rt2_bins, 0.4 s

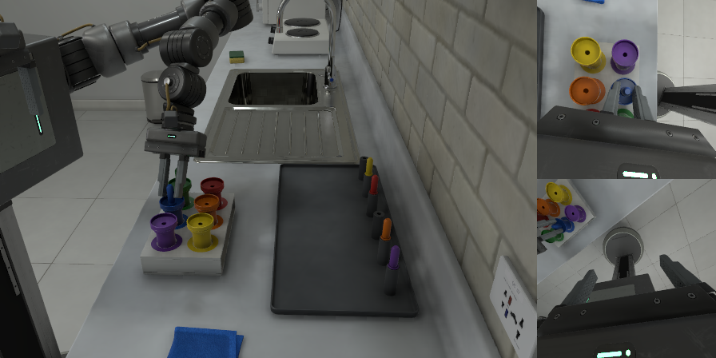R 296 -113 342, 0 0 -100, 0 -100 0, 110. L 397 121 117, 9 -52 -85, -98 -17 0, 22. Base. Camera 909 -556 606, -35 80 -49, 92 40 -2

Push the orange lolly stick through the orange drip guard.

0 128 128 128 128 128 128 0 130 128 159 128 128 128 204 128 128 128
